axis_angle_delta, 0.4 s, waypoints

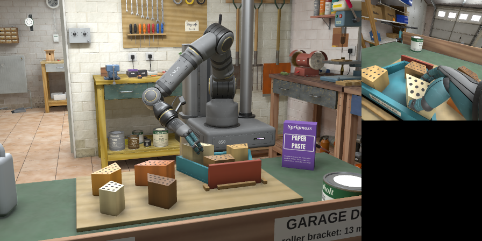R 370 -204 940, -1 57 -82, 100 1 0, 43, tips 13 11 105, 18 67 105, 3 67 106. Base. Camera 1501 -549 1286, -95 25 -21, 25 97 -1

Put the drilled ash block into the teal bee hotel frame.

position: -0.1 -0.1 -1.3; rotation: 0.48 -0.70 -0.52 0.7; gripper: 2.8; thumb: 0.1 2.2 -0.4; index: 0.0 -1.3 -0.2; middle: 0.0 -0.8 -0.2
base: 0.0 0.1 0.1
